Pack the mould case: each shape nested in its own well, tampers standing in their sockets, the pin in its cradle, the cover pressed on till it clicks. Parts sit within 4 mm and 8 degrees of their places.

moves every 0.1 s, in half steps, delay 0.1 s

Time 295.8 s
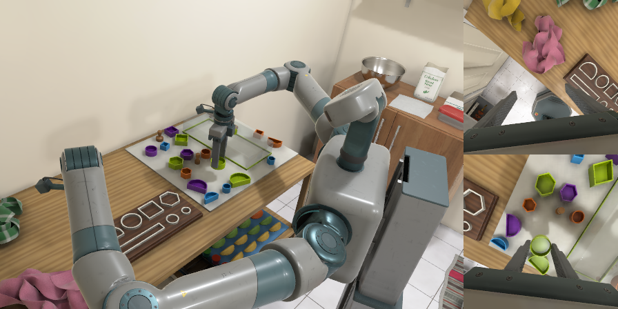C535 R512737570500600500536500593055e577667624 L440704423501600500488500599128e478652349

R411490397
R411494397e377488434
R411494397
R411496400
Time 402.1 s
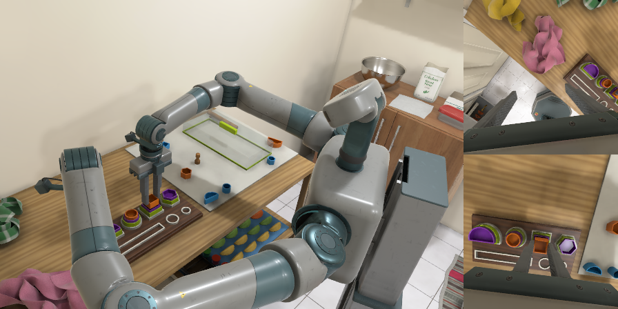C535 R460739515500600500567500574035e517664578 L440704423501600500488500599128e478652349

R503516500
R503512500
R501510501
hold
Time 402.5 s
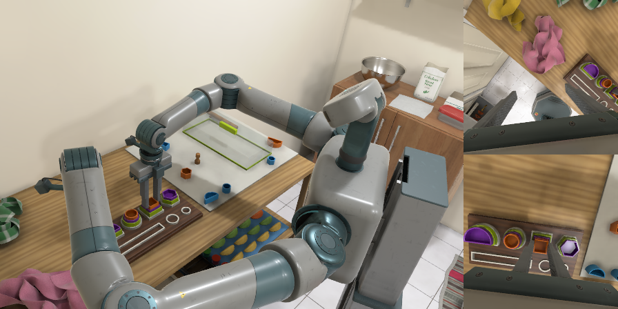C535 R460742514500600500567500574035e517666578 L440704423501600500488500599128e478652349

hold
hold
R504500502500500500510
R504500502500500500509
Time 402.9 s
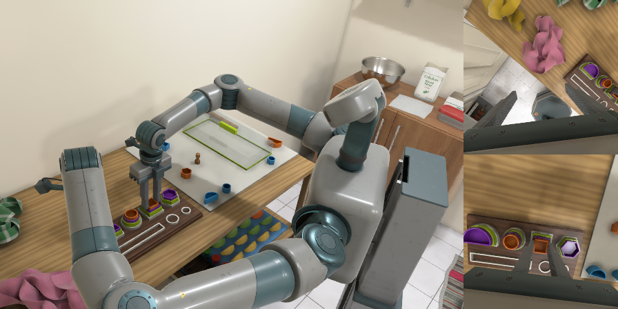C535 R460743514500600500567500574035e516667578 L440704423501600500488500599128e478652349

hold
hold
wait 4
R503476500
R504456504
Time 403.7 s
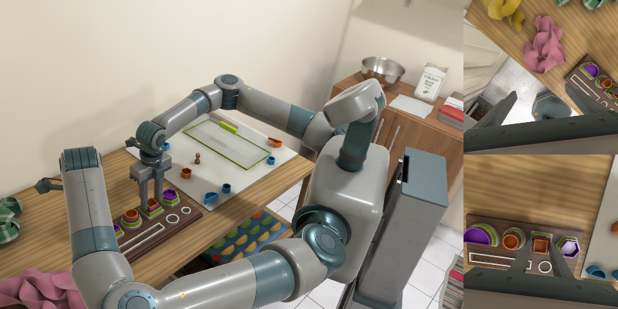C535 R460743515500600500567500574044e517667578 L440704423501600500488500599128e478652349

R509448519
R519456537500498500510
R532474566500496500500e537482551
R541486590500494500500
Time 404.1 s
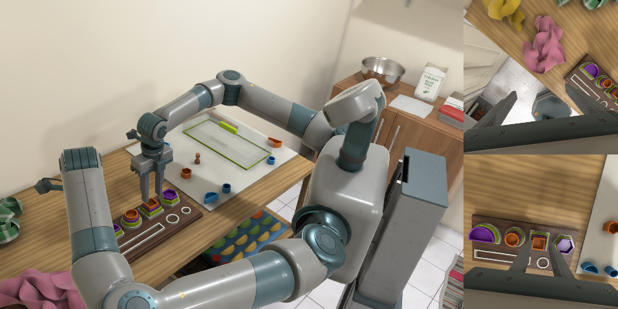C535 R461736517500600500567500574044e518663580 L440704423501600500488500599128e478652349

R548498606500492500500
R552508613
R554514615499492499500
R554518615
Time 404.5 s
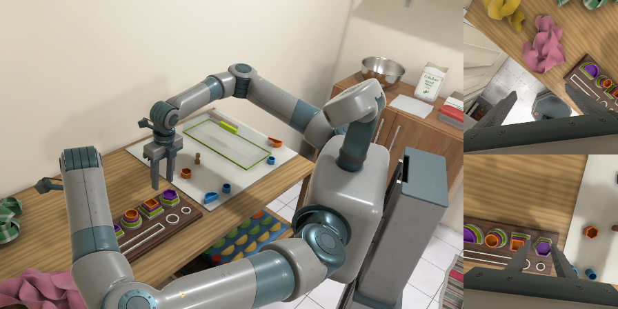C535 R468735533499600500564501577054e529662594 L440704423501600500488500599128e478652349

R551520615501492499500e576512569
R552520613501492499500
R549520610501492499500
R547518602500494500500
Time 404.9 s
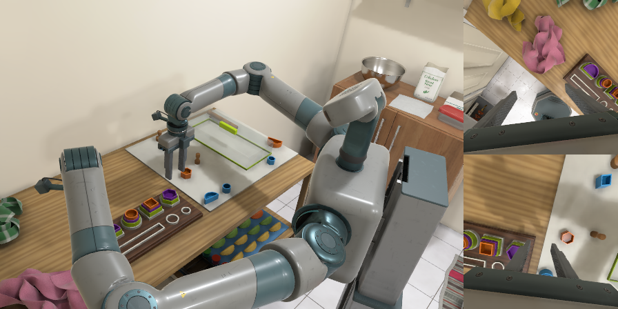C535 R477739553500600500561500580054e543665607 L440704423501600500488500599128e478652349

R540518586500494500500
R532514566
R520508539
hold
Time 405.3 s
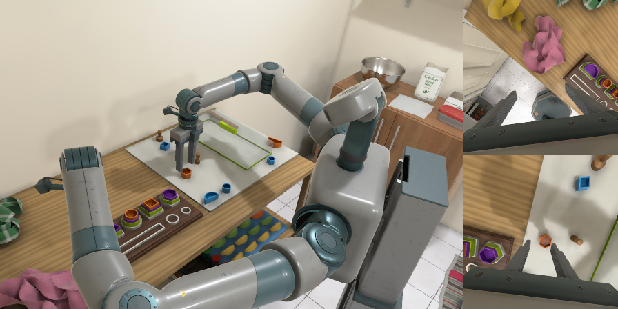C535 R484742568500600499558501582054e555667615 L440704423501600500488500599128e478652349

hold
hold
hold
hold
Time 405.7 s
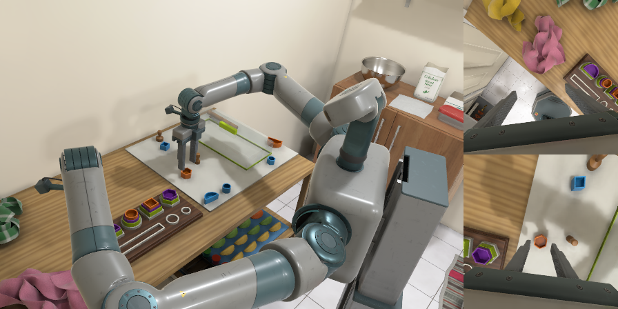C535 R485742570500600500557500582054e557668616 L440704423501600500488500599128e478652349

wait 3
R501498499
hold
hold
R501510499500498500500
R503522500
R503530500e494510497
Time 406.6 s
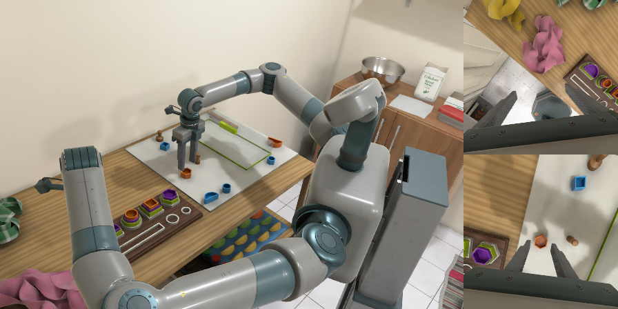C535 R485743570500600500557500582054e557668616 L440704423501600500488500599128e478652349

R501532501500498500500
R501528501
R500522500
R503516500
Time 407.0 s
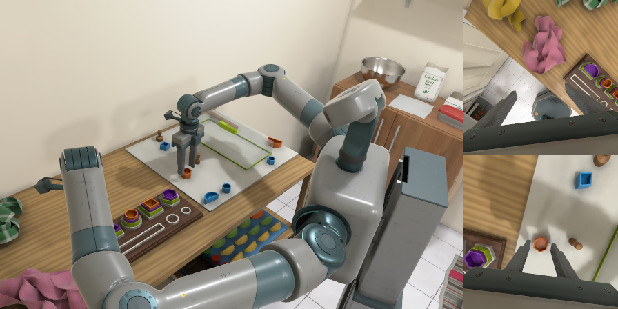C535 R485749570500600500556500583054e556670615 L440704423501600500488500599128e478652349

R503510500
hold
hold
hold
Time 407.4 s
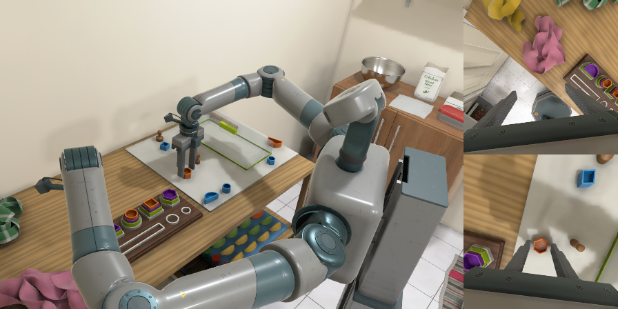C535 R485751570500600500556500583054e556671615 L440704423501600500488500599128e478652349

R501498499500500500460
R501498499500500500460
R501498499500500500460
R501498501500500500490
R501498501501500501490
R503498500501500501490
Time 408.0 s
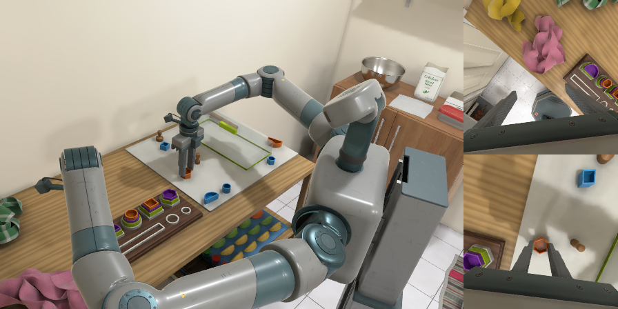C535 R485751570500600500556500583037e556671615 L440704423501600500488500599128e478652349

hold
hold
hold
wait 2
R500476497500496500500
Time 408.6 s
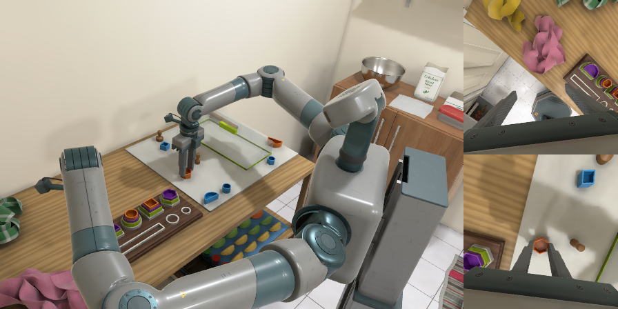C535 R485751570500600500556500583037e556671615 L440704423501600500488500599128e478652349

R499454490500492500500
R494438467500486500500
R489438442500480500500
R480446415500476500500
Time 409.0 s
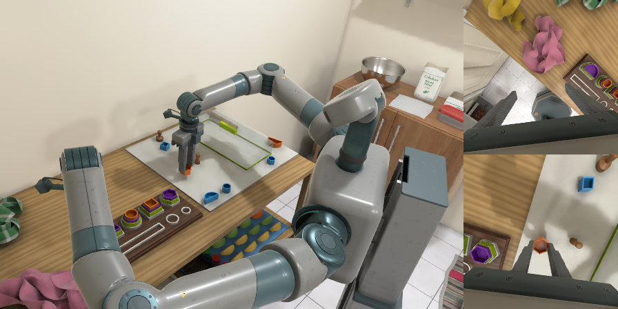C535 R484744567500600500552500586037e555668615 L440704423501600500488500599128e478652349

R473454393499474499500e428470450
R471464382499474499500
R471470379500474500500
R472480383500474500500
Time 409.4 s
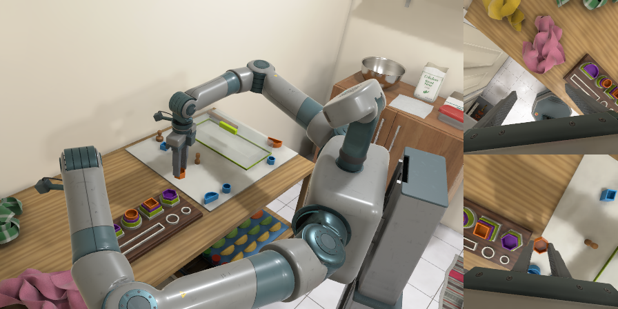C535 R479736550500600500538500592037e544663607 L440704423501600500488500599128e478652349

R476488393499476501500
R481500416499478501500
R487512440499484501500
R494512467499490501500
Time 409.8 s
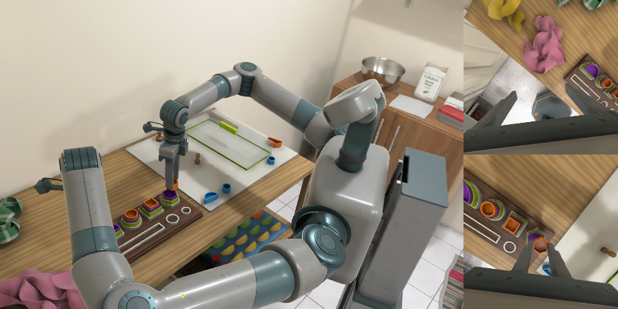C535 R475735532500600501525499597037e532662597 L440704423501600500488500599128e478652349

hold
hold
hold
hold
hold
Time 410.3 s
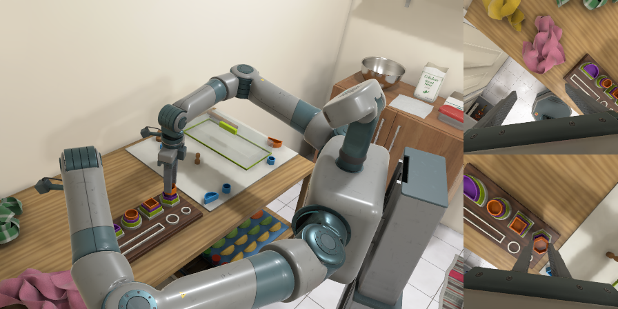C535 R474736529500600500522500598037e529663594 L440704423501600500488500599128e478652349

hold
R503500503
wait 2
R503502503
R503506503
R501510501
R501512501
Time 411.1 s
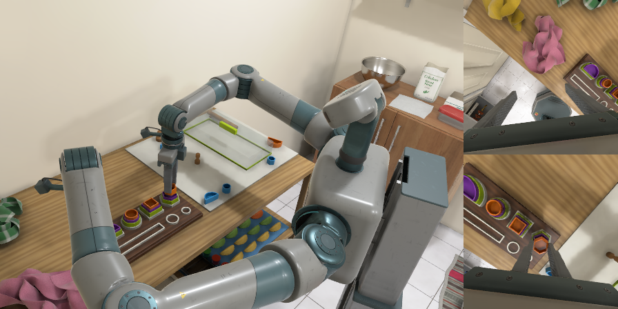C535 R474737530500600500522500598037e529664594 L440704423501600500488500599128e478652349

R503516500
R503518500
R503520500
R503518500
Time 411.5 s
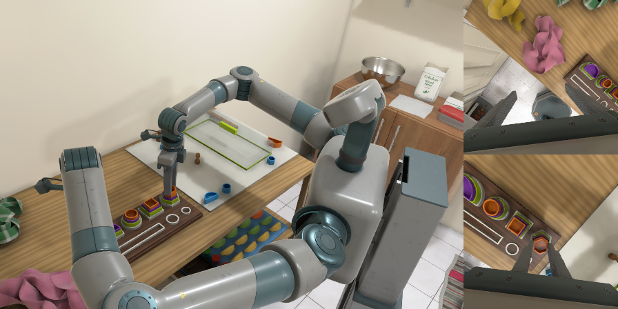C535 R474740530500600500522500598037e529666594 L440704423501600500488500599128e478652349

R501514501
R501510501e496500496
Re497496497
hold
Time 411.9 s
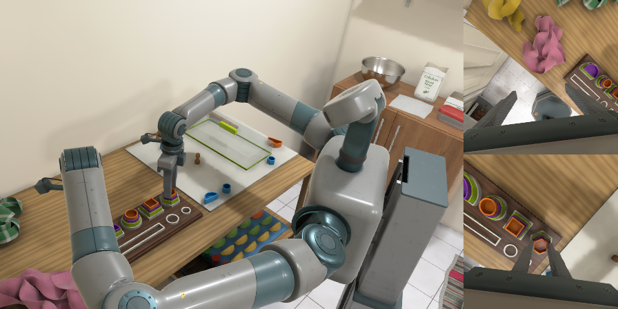C535 R474743530500600500522500598037e529667594 L440704423501600500488500599128e478652349

hold
hold
R504500502500500500510
R504500502500500500509
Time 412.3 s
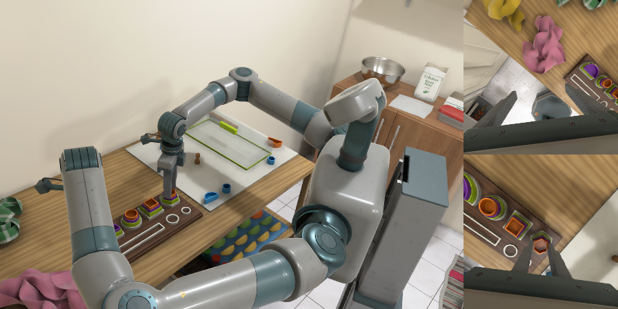C535 R474743530500600500522500598037e529666594 L440704423501600500488500599128e478652349

hold
R501498501
hold
hold
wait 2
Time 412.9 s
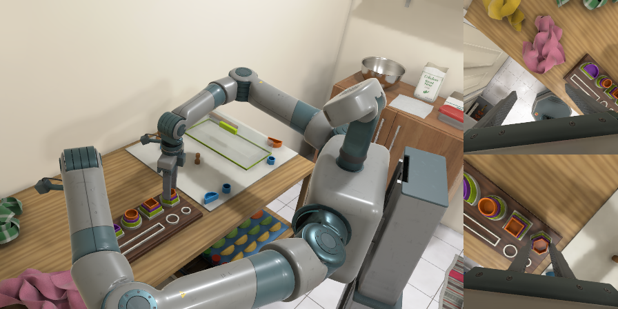C535 R474743530500600500522500598046e529666594 L440704423501600500488500599128e478652349

hold
R506476503
R510454507
R528446526500494500500
R547454547500488500536
R570468574500478500500
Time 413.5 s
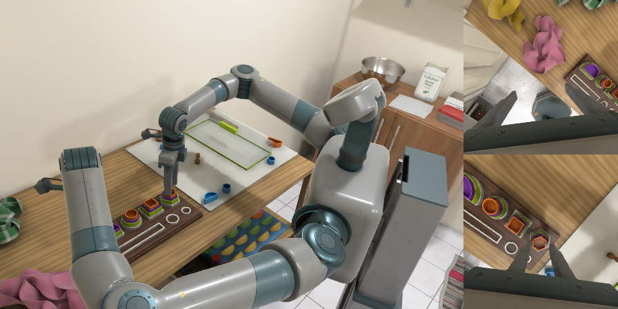C535 R475737531500600500521500598046e531663596 L440704423501600500488500599128e478652349

R585476593500472500500
R595484600500466500500
R598488603500466500500e617498580
R598490603501464499500
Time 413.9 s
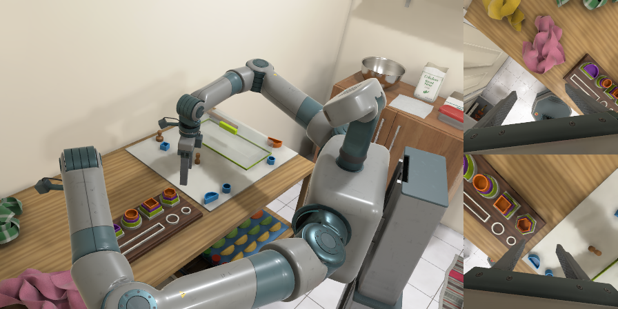C535 R488733545499600500506500600082e545662608 L440704423501600500488500599128e478652349

R599492605500466497500
R599496605500464497500
R599498605500466497500
R599498605501466499500
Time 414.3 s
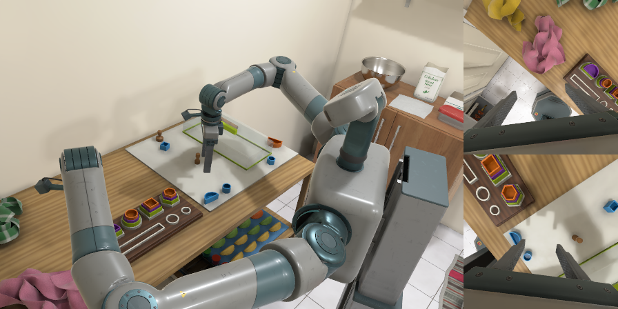C535 R504732563499600500485500599082e567663620 L440704423501600500488500599128e478652349

R598498603501466499500
R599500602501466499500e642512528
R599500602501464499500
R598500603501464499500
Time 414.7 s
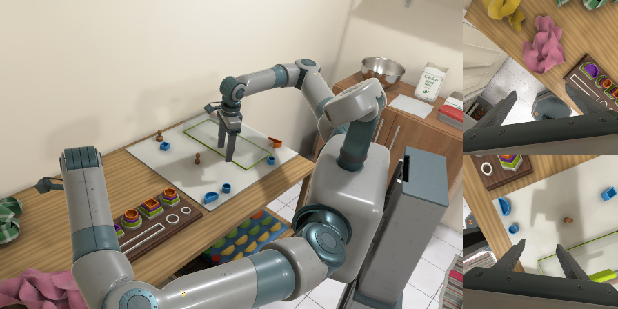C535 R521732580500600500465500594082e592666627 L440704423501600500488500599128e478652349

R598500603501466499500
R598502603501466499500
R598502603500466500500
R598500603500464500500
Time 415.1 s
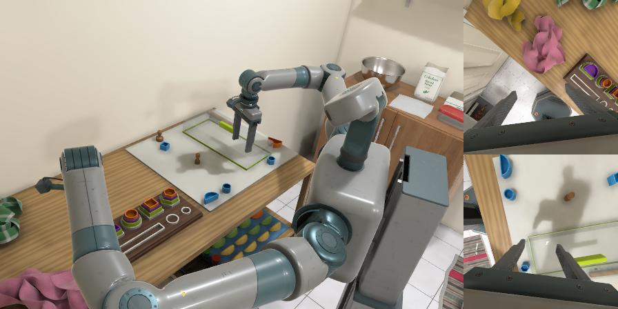C535 R537732598500600500447500585082e617669628 L440704424501600500488500599128e478652349

R599500605501466499500
R599500602503466500500
R599500602503466500500
R596500599501464499500e590518467
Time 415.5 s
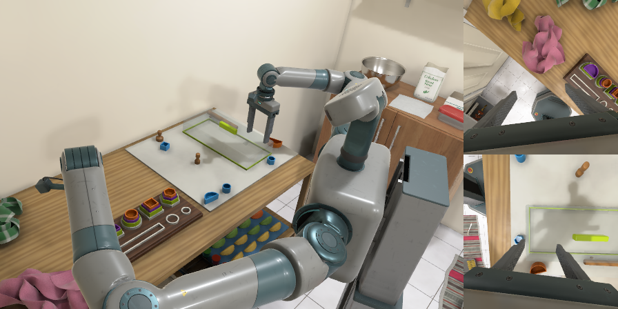C535 R554732616500600499431500572082e639672624 L440704424501600500488500599128e478652349

R591502596501464499500e572518468
R577516581501464499500e554520473
R559530562503466500500e542514480
R540548539503470500500
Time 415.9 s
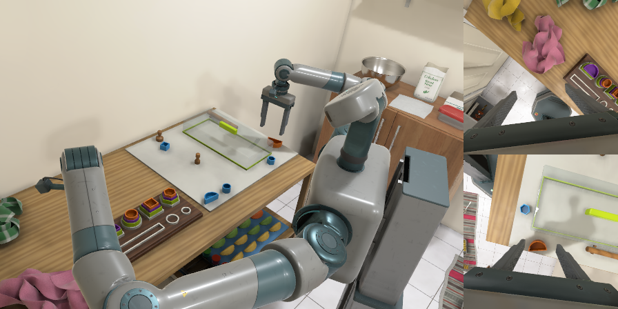C535 R569733632500600499417500556082e653675618 L440704424501600500488500599128e478652349

R522554520503476500500
R511540509
R504520502
R501504499500498500500
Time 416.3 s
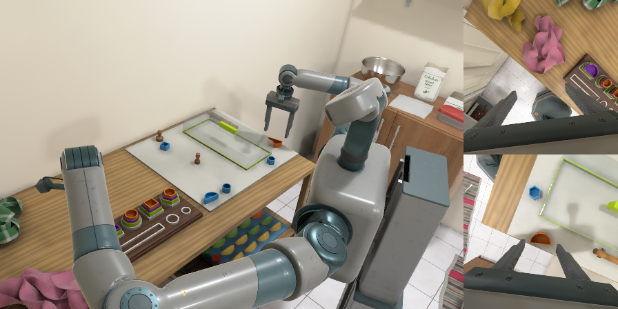C535 R574742638500600500410500543082e657676616 L440704424501600500488500599128e478652349

hold
hold
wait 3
R500496497
R499496496
